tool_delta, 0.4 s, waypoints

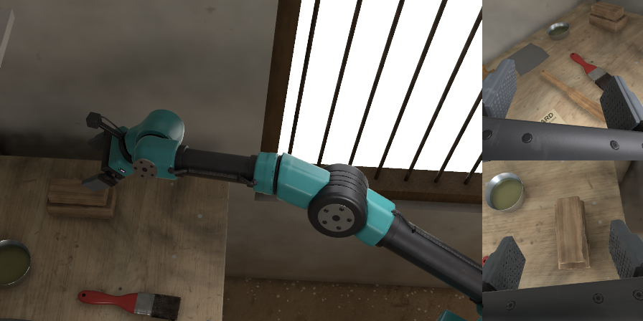R -257 1292 831, -78 62 0, 0 0 100, 94. L -32 1244 418, -79 19 59, 61 41 68, 94. Camera 2360, 4 83 55, 100 -5 0

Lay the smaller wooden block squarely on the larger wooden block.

R504501497500500500500
